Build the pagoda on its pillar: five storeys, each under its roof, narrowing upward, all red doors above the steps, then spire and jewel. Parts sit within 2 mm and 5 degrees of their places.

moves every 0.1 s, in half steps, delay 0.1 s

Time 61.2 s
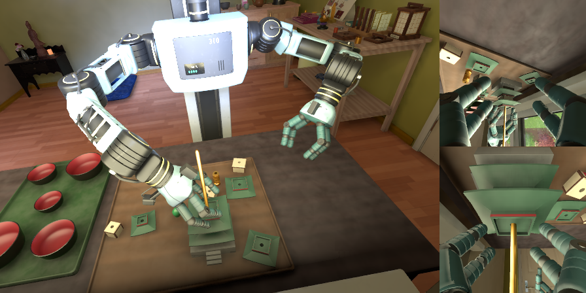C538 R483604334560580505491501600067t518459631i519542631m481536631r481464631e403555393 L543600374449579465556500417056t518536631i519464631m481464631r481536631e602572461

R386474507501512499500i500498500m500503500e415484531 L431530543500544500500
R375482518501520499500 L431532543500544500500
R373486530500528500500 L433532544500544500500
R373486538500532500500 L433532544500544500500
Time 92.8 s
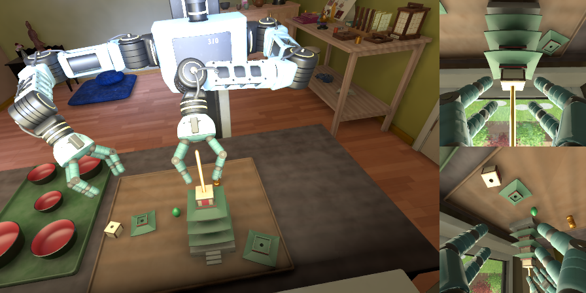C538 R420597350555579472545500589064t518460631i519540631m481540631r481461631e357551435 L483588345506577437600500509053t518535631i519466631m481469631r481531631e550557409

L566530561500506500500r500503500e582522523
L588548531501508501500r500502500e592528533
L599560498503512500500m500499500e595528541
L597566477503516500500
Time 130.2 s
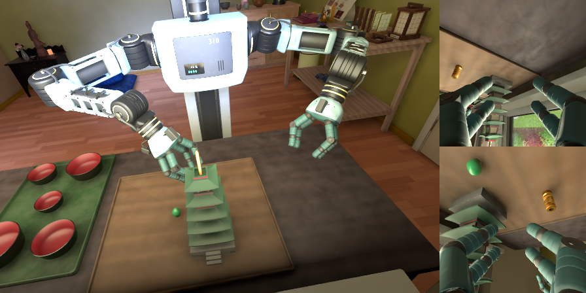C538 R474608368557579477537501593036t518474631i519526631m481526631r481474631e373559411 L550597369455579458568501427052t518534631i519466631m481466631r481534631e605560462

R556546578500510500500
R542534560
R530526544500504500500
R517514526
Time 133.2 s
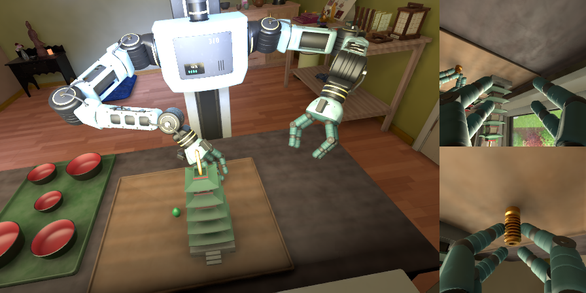C538 R489627378555579474543500590016t519483631i519516631m481514630r481487630e384571405 L550597369455579458568501427052t518534631i519466631m481466631r481534631e605560462

Rt500510496i500485493m500488494r500512494
R499496501t500511496i500485494m500490496r500509496
R499482501m500494498
R499462501
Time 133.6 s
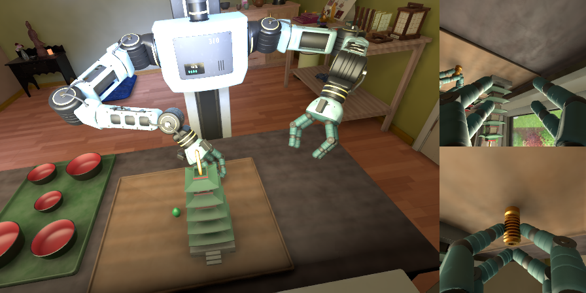C538 R489626378555579474543500590014t519484630i519515630m481506627r481494627e384571405 L550597369455579458568501427052t518534631i519466631m481466631r481534631e605560462

R498436496
R498414487
R497396473
R498386460
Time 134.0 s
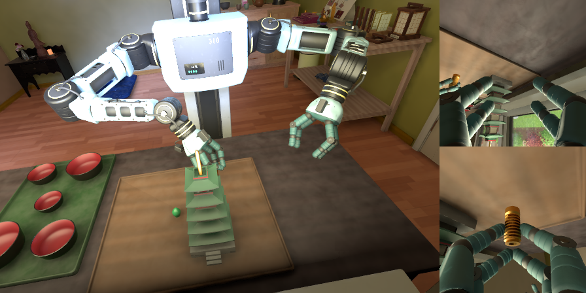C538 R488613376555579473543500590014t519485630i519515631m481506627r481494627e383565404 L550597369455579458568501427052t518534631i519466631m481466631r481534631e605560462

R498382449e509444484
R496382442e512442484
R496382439
R496384439500500500500
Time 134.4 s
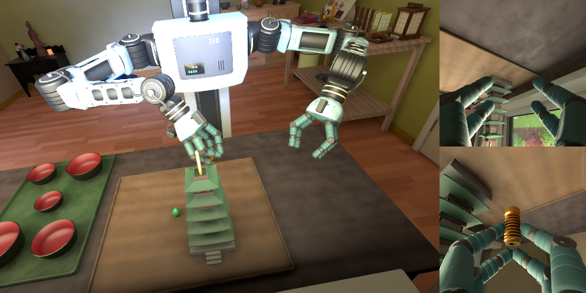C538 R488593366555579474543500590014t519485630i519515631m481506627r481494627e384556402 L550597369455579458568501427052t518534631i519466631m481466631r481534631e605560462

R494384438
R496384439
R494384438
R494384438
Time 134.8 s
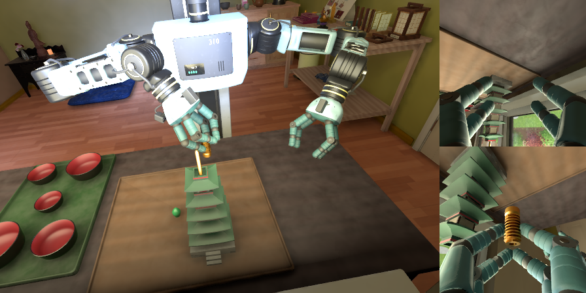C538 R487573355555579474542500591014t519485630i519515631m481506627r481494627e389548399 L550597369455579458568501427052t518534631i519466631m481466631r481534631e605560462

R494386435
R494392432e552450482
R494410429
R494434429
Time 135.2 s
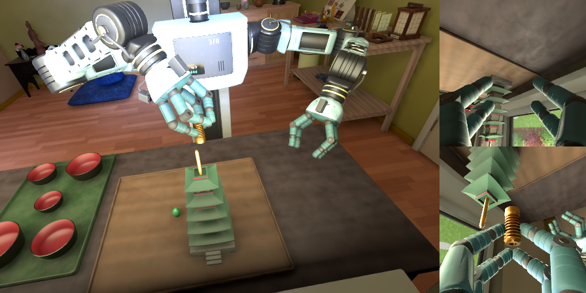C538 R487554343555579474542500591014t519485630i519515631m481506627r481494627e397541396 L550597369455579458568501427052t518534631i519466631m481466631r481534631e605560462

R494466438
R495490449
R496502469
hold
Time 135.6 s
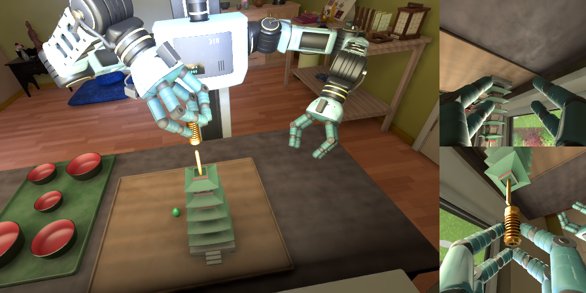C538 R486550333555579474542500591014t519485630i519515631m481506627r481494627e403538394 L550597369455579458568501427052t518534631i519466631m481466631r481534631e605560462

hold
hold
hold
hold
R497508503
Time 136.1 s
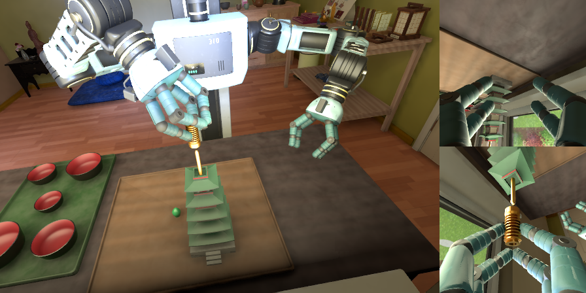C538 R486551333555579474543500590014t519485630i519515631m481506627r481494627e403539394 L550597369455579458568501427052t518534631i519466631m481466631r481534631e605560462

R499516504
R499524504
R497526503
R497532503
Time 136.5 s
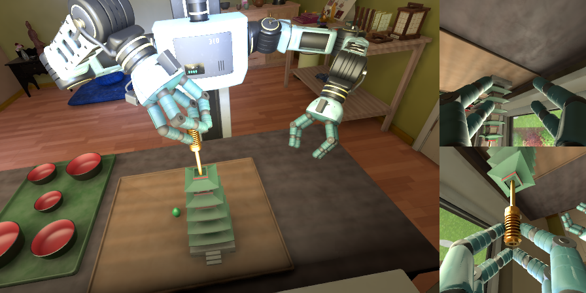C538 R486554333555579474543500590014t519485630i519515631m481506627r481494627e402541394 L550597369455579458568501427052t518534631i519466631m481466631r481534631e605560462

R497538503
R497550503
R497556503e489522501
R499552501e492518500
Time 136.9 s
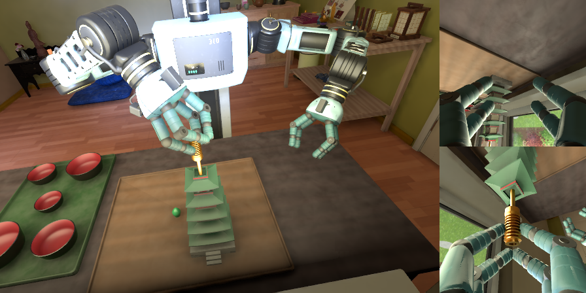C538 R486561333555579474543500590014t519485630i519515631m481506627r481494627e400545394 L550597369455579458568501427052t518534631i519466631m481466631r481534631e605560462

R499540501
R497528503
R497520503
hold
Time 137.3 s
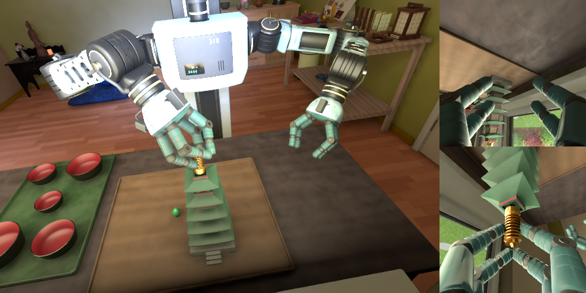C538 R486568333555579474543500590014t519485630i519515631m481506627r481494627e399547394 L550597369455579458568501427052t518534631i519466631m481466631r481534631e605560462

R499504501
hold
hold
Rt500505499i500492497m500497499r500503499
R497498503t500501500i500501500m500499500r500499500
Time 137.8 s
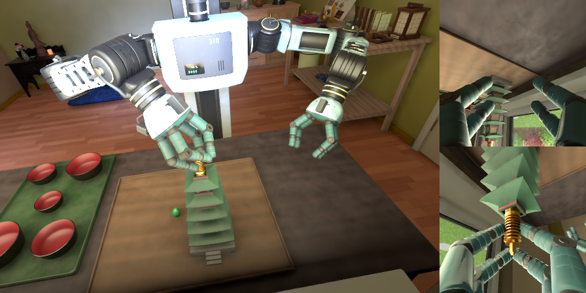C538 R486569333555579474543500590014t519485630i519515631m481506627r481494627e399547394 L550597369455579458568501427052t518534631i519466631m481466631r481534631e605560462

Rt500498500i500502500m500502500r500498500
R499496501t500496500i500504500m500504500r500496500
R499484501t500490500i500509500m500513502r500488502
R497468503t500491500m500515503r500486503
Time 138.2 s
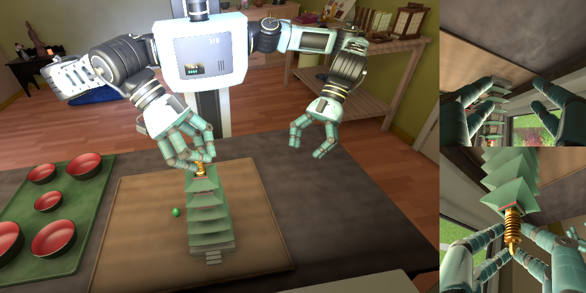C538 R486569333555579474543500590021t519481631i519519631m481509627r481491627e399547394 L550597369455579458568501427052t518534631i519466631m481466631r481534631e605560462

R485448508t500495500m500514503r500487503
R468438517t500498500m500509502r500491502
R439452531i500501500m500505501
R418482542m500503500
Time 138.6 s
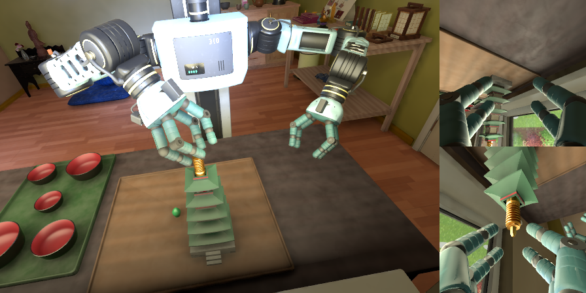C538 R483561335555579474543500590036t519474631i519526631m481523631r481477631e396544396 L550597369455579458568501427052t518534631i519466631m481466631r481534631e605560462

R413530545501500499500m500502500r500498500e417520541
R423568543
R439598537
R453608533
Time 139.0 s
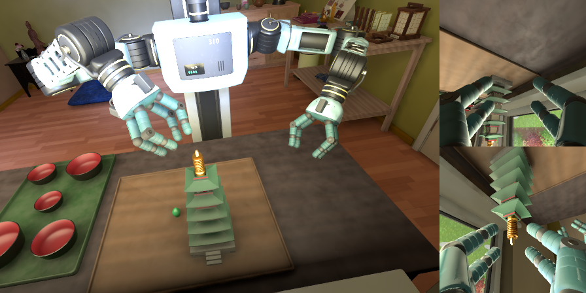C538 R469566342556578473543500590036t519474631i519526631m481526631r481474631e381549403 L549597369455579458568501427052t518534631i519466631m481466631r481534631e605560462

R462614530
R466616528
R470618527e465530536
R471618525
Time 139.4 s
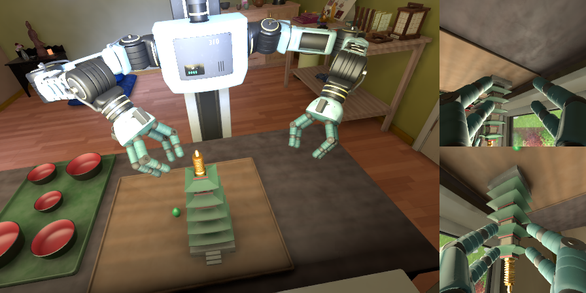C538 R463586346556579474543500590036t519474631i519526631m481526631r481474631e373556410 L550597369455579458568501427052t518534631i519466631m481466631r481534631e605560462

R471618525
R471616525
R474606522
R478592521
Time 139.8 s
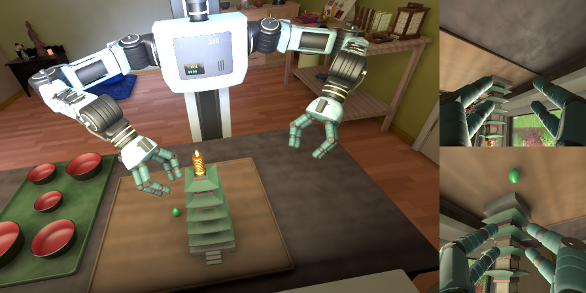C538 R458606350556579474543500590036t519474631i519526631m481526631r481474631e369561416 L549597369455579458568501427052t518534631i519466631m481466631r481534631e605560462

R484570515
R489550512
R493526507
hold
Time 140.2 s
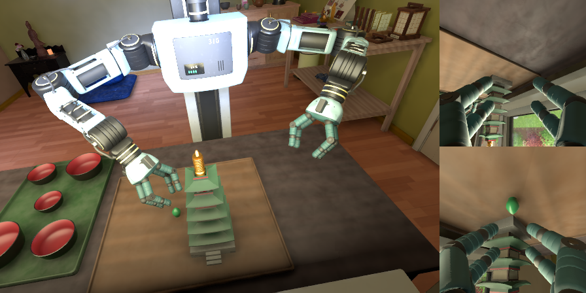C538 R455619353556579474543499590036t519474631i519526631m481526631r481474631e368564418 L549597369455579458568501427052t518534631i519466631m481466631r481534631e605560462

hold
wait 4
R501498501
hold
hold
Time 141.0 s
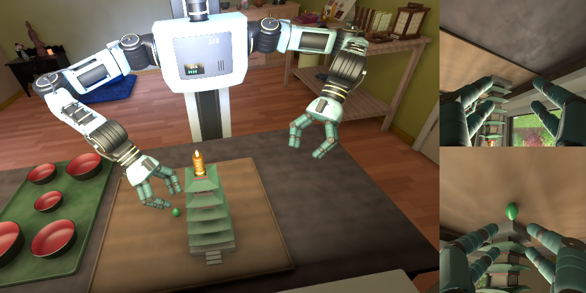C538 R455619353556579474543500590036t519474631i519526631m481526631r481474631e368564418 L549597369455579458568501427052t518534631i519466631m481466631r481534631e605560462

hold
R511512497
R522526490
R526542489
R522548490499500501500
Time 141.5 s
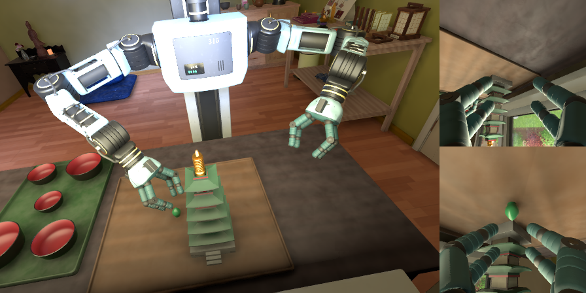C538 R458622352556579474543499590036t519474631i519526631m481526631r481474631e371566415 L549597369455579458568501427052t518534631i519466631m481466631r481534631e605560462

R514546494
R507536498
R500522500
R499510501
